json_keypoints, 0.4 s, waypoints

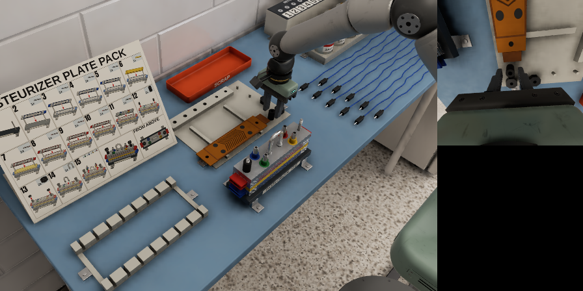R 615 49 899, 0 0 -100, 100 0 0, 34. Base. Camera 95 825 1724, 47 -50 -73, -70 -71 4
{"arm": {"points": [615.0, 49.2, 1018.7, 588.3, 49.2, 898.7, 642.1, 48.9, 898.8]}, "base": [0.0, 0.0, 0.000]}

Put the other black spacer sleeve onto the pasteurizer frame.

{"arm": {"points": [614.7, 49.6, 1007.5, 588.0, 49.6, 887.4, 641.8, 49.3, 887.5]}, "base": [0.0, -0.2, 0.000]}
